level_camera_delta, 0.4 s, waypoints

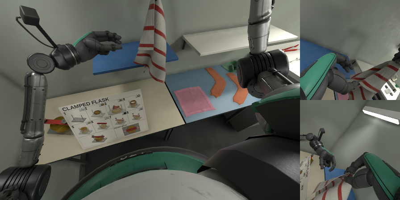R 10 66 404, -41 90 10, -88 -43 21, 0, tips 16 37 125, 23 50 126, 8 49 126, -10 43 56, -22 41 51. L -114 192 380, 97 17 19, 19 1 -98, 32, tips 15 -23 125, 23 -70 125, 6 -70 125, -10 -40 66, -22 -39 60. Base. Head -16 55. Camera 1500, 0 82 58, 100 0 0

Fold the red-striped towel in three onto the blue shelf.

R500502500500500500500t501524490i497487495m497490494r499499500l501499500 L500502500500500500499t500500500i500500500m500500500r500500500l500500500 B500500500
